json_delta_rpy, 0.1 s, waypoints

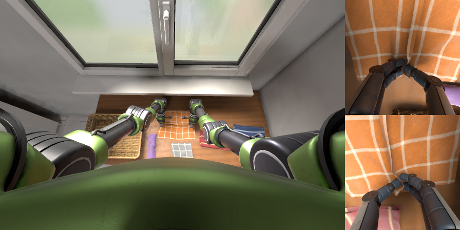R 418 -156 17, 2 1 -100, 100 -4 2, 0, tips 0 -11 145, 12 2 147, -12 3 146. L 426 85 17, 2 0 -100, -100 4 -2, 0, tips 0 10 145, 12 -3 146, -12 -2 146. Base. Head 0 69. Camera 89 0 1054, 36 0 -93, 0 -100 0

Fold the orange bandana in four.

{"right": {"position": {"x": -0.7, "y": -0.3, "z": 3.6}, "rotation": {"roll": -0.5, "pitch": -0.3, "yaw": 0.6}, "thumb": {"thumb_x": 0.0, "thumb_y": 21.5, "thumb_z": -11.0}, "index": {"index_x": 0.0, "index_y": -17.0, "index_z": -9.1}, "middle": {"middle_x": 0.0, "middle_y": -16.3, "middle_z": -8.3}}, "left": {"position": {"x": -1.0, "y": 0.7, "z": 3.3}, "rotation": {"roll": 0.1, "pitch": -0.4, "yaw": 0.4}, "grip": 0.01, "thumb": {"thumb_x": 0.0, "thumb_y": -20.3, "thumb_z": -10.3}, "index": {"index_x": 0.0, "index_y": 16.7, "index_z": -8.6}, "middle": {"middle_x": 0.0, "middle_y": 16.1, "middle_z": -8.3}}, "head": {"pan": -0.5, "tilt": -0.2}}
